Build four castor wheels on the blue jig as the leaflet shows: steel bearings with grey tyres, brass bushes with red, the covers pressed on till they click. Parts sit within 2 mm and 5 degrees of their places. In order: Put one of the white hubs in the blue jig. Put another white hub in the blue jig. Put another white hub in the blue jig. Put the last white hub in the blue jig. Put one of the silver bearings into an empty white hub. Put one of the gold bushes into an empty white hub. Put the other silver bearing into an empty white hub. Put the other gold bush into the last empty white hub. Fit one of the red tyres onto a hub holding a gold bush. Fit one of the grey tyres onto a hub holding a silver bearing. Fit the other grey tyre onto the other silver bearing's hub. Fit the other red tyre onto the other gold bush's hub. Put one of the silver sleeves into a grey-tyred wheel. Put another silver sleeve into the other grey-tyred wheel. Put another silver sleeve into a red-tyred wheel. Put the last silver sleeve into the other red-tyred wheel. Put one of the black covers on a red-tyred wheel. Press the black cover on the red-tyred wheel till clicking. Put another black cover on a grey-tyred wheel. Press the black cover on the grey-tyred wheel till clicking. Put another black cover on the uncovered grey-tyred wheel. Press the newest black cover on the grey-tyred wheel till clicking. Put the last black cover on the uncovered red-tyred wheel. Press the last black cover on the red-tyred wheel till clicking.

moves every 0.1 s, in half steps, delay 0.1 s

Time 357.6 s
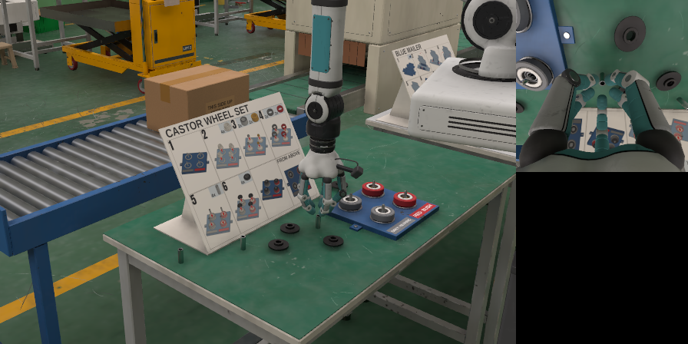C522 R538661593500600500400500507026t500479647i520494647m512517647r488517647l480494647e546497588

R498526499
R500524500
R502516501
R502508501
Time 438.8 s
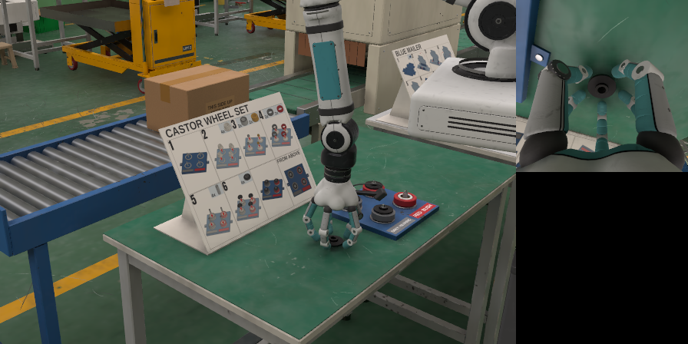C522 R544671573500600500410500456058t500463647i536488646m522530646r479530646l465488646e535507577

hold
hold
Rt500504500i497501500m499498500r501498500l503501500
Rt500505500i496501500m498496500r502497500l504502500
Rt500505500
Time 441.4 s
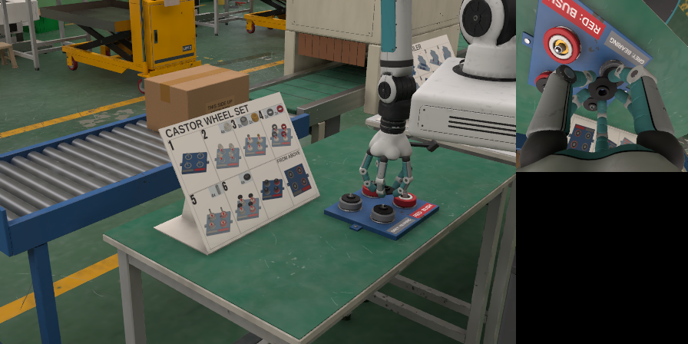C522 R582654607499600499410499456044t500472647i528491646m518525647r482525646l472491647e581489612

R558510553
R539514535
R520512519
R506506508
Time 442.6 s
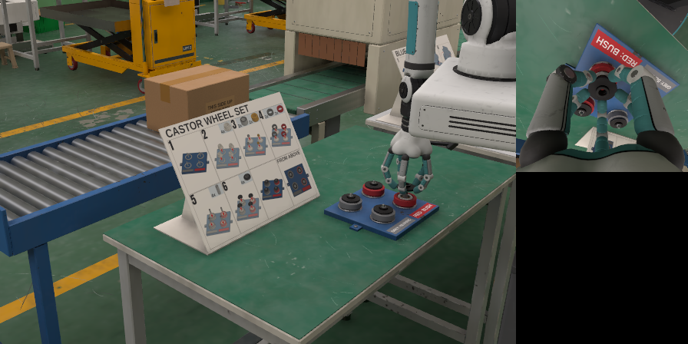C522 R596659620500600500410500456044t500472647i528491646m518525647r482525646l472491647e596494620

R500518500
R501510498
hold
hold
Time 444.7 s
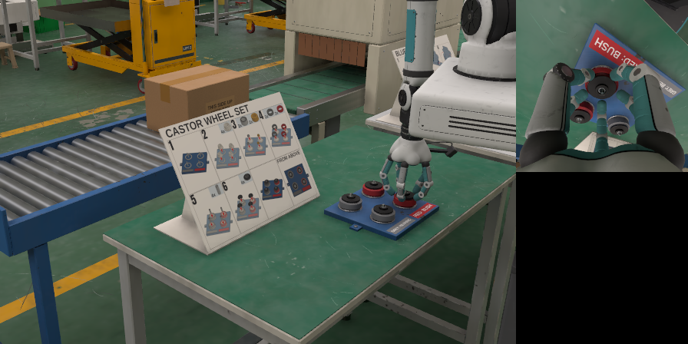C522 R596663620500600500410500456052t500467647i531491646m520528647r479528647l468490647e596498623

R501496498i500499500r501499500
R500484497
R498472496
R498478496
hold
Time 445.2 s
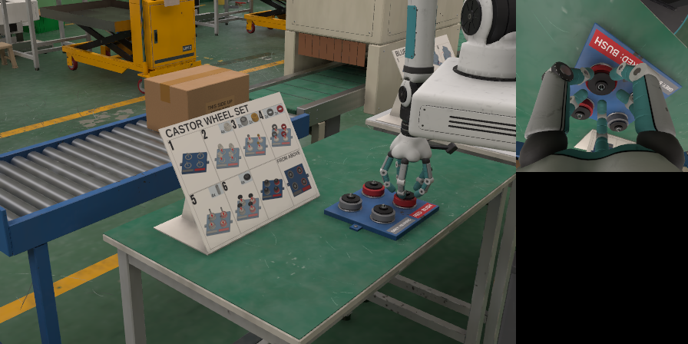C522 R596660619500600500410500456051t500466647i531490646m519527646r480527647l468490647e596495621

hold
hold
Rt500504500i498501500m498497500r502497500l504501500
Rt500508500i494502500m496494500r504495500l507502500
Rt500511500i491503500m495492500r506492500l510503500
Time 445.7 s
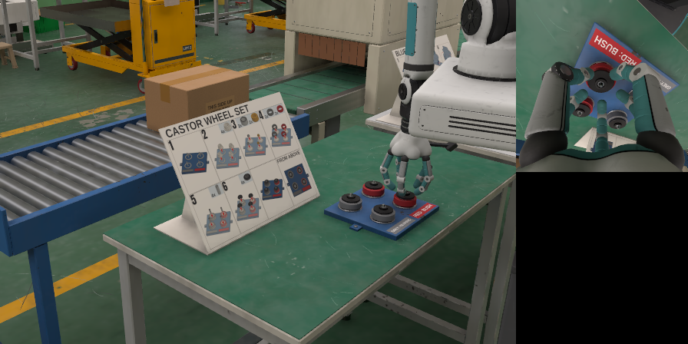C522 R596659619500600500410500456050t500467647i531490646m519527646r480527647l469490647e596494620

Rt500506500i491503500m497496500r503496500l505502500
Rt500505500i496501500m497496500r503496500l506502500
Rt500502499m499499499r501499499l502501499
Rt500507497i494502497m495493497r505493497l508503496
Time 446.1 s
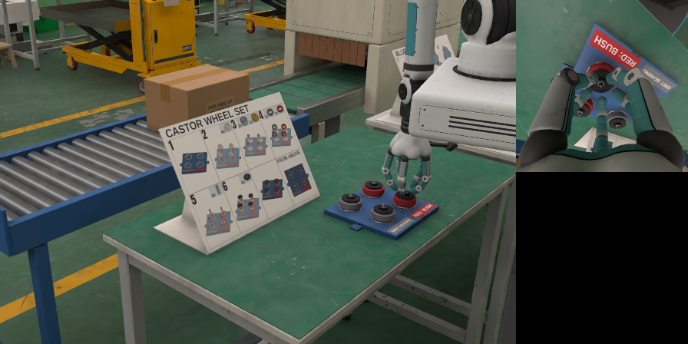C522 R596659619500600500410500456033t500477647i522493646m515520647r485521647l477492647e596494620

Rt500501500i499500500m499499500r501499500l501501500
R500502500t500501500i499501500m500499500r501499500l501500500
R500510500t500504498i494502497m497495497r504495497l506502497
R500516500t500498501i500500501m500500501r500500501l499499501
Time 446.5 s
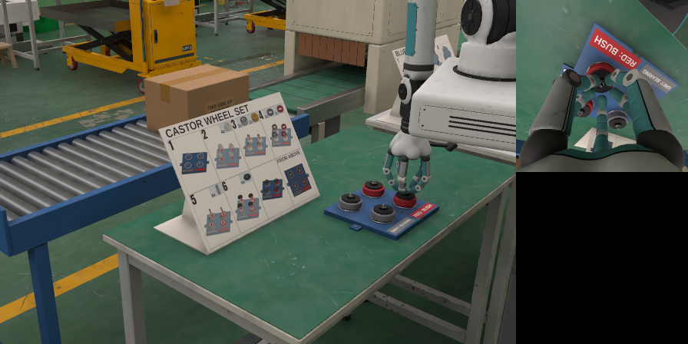C522 R596659620500600500410500456026t500480646i520493646m513517646r487518646l480494646e596495620

R500516500t500497501
R500514500
R501516498
R501518498t500496502i503499502m502503502l497499502
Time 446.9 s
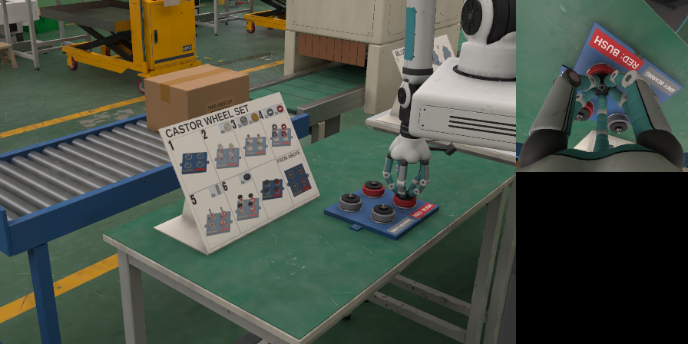C522 R596662620500600500410500456022t500481645i518494645m511515645r489516645l482494645e595497622

Rr498503502l496499502
Rt500495502i504499502
Rm502504502l495499502
Rt500494503i505499503r497504503
R501508498t500490503i509497503m505508503r494508503l490498503
R501490498t500485503i514496503m508512503r491512503l485496503
R501464498t500480502i519494502m511516502r488516502l481494502
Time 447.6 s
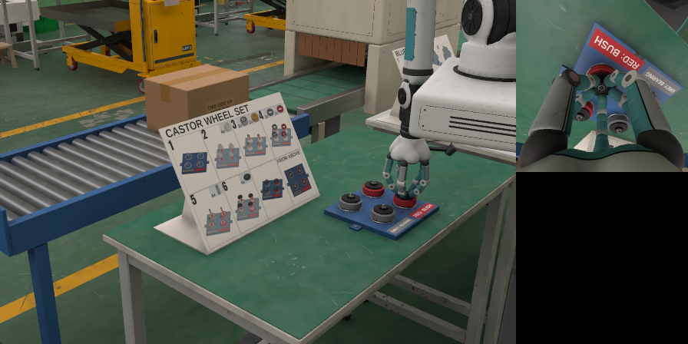C522 R596662620500600500410500456024t500480646i519494646m512516646r488516646l480494646e595497622

R501434498i513496500m508511500r492511500l488496500
R501412498t500493499i508497499m505507499r495507499l492497499
R501402498t500495499i507498499m504506499r496506499l494498499
R501404498t500493499i508497499m505507499r495507499l492497499
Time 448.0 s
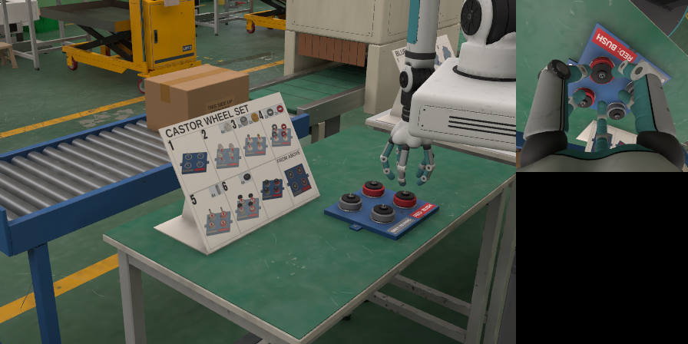C522 R596649620500600500410500456061t500460648i536488647m522531647r477531647l463488647e597484614

R500412500t500491500i510497500m506508500r494508500l491497500
R500428500t500490500i511497500m507509500r494509500l489496500
R500448500t500489500i511496500m507509500r493509500l489496500
R500470500t500489500i511496500m507509500r493510500l489496500
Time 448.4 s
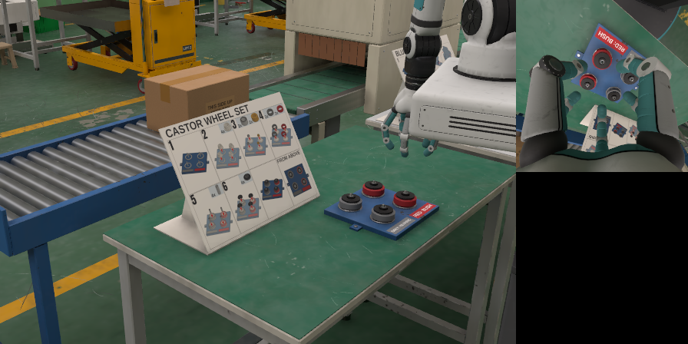C522 R596630620500600501410500456081t500451647i546485647m528539647r471539647l454485647e601468597

R500488500t500489500i511496500m507510500r493510500l489496500
Rt500489500i511496500m507510500r493510500l489496500
Rt500489500i511496500m507510500r493509500l489496500
Rt500488500i511497500m507510500r493509500l489497500
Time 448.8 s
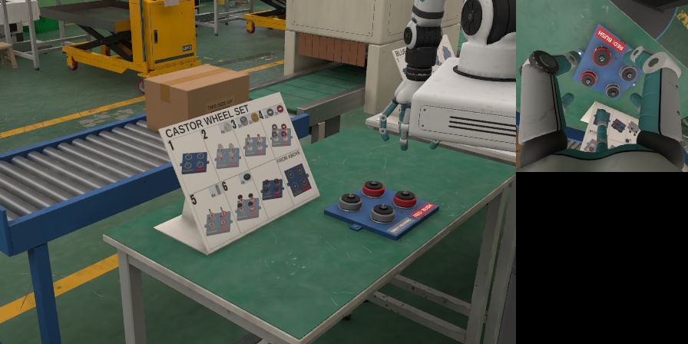C522 R596626620500600500410500456109t500437647i559481647m536551647r463551647l441481647e602465593

Rt500489500i511497500m507509500r493509500l488497500
Rt500489499i511497499m507509499r493510499l488497499
Rt500489499i511496499m507509499r493510499l489496499
Rt500491500i512496499m507509499r493509499l489496499
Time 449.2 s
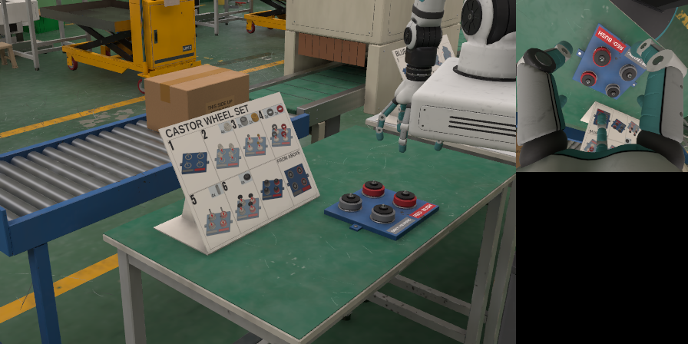C522 R596626620500600500410500456138t500423647i572477647m545562647r455562647l427477647e602465593

Rt500493501i510497500m506508500r495508500l491497500
Rt500495500
Rt500496499
Rt500498499
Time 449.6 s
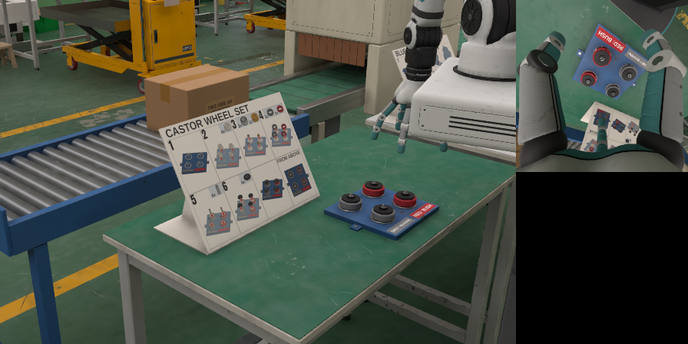C522 R596626620500600500410500456158t500412647i586472646m553573646r447573646l414472646e602465593

Rt500499500
hold
hold
hold
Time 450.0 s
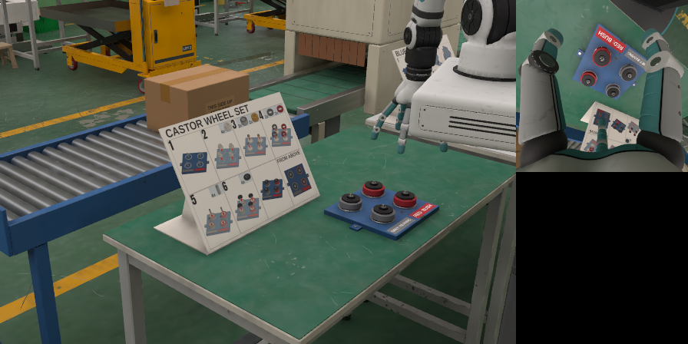C522 R596626620500600500410500456158t500410646i586472647m553573647r447573647l414472647e602465593

hold
hold
hold
hold
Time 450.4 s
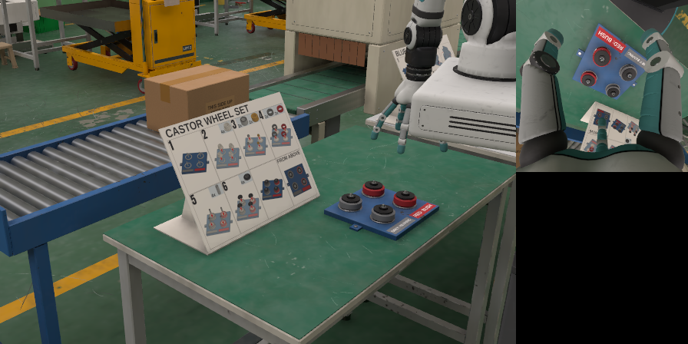C522 R596626620500600500410500456158t500410646i586472647m553573647r447573647l414472647e602465593

hold
hold
hold
hold
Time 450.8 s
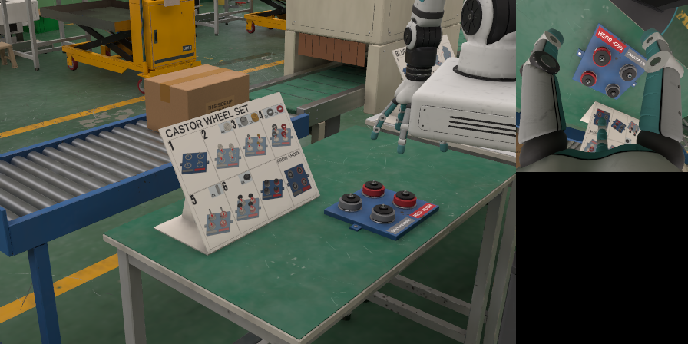C522 R596626620500600500410500456158t500410646i586472647m553573647r447573647l414472647e602465593

done
